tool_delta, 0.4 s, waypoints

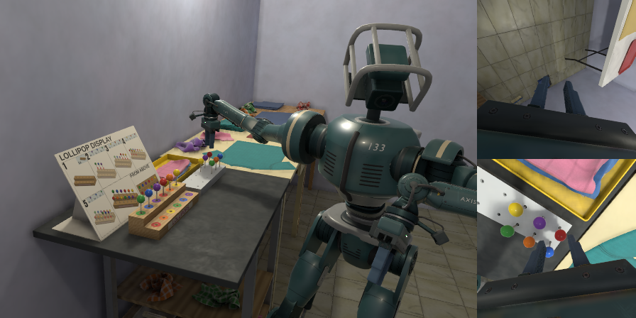R -103 521 1688, 0 100 -2, -46 1 89, 40. L 322 477 668, -38 82 -42, -54 -57 -61, 28. Base. Camera 659, 2 33 94, 100 -7 0

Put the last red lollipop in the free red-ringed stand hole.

R495506502499500500500 L500500500500500500500 B500500500
